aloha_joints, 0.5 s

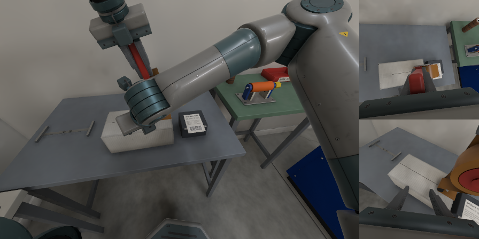R joints 112 -1 -97 125 -114 70 -87, 445 194 145, 45 40 -80, 66 -75 0, 69. L joints 137 43 -106 116 -68 78 -90, 539 170 313, 33 -13 -93, 29 -93 23, 22. Torso joints 554. Base. Camera 135 10 503, 71 8 -70, 11 -99 0
[2.387, 0.745, -1.843, 2.030, -1.194, 1.356, -1.568, 0.17, 1.958, -0.013, -1.685, 2.174, -1.993, 1.224, -1.515, 0.54, 0.554, 0.000, 0.000, 0.000]

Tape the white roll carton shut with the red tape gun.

[2.404, 1.160, -1.826, 2.162, -1.191, 1.326, -1.746, 0.00, 1.973, -0.004, -1.667, 2.163, -1.890, 1.217, -1.566, 0.54, 0.554, 0.000, 0.000, 0.000]
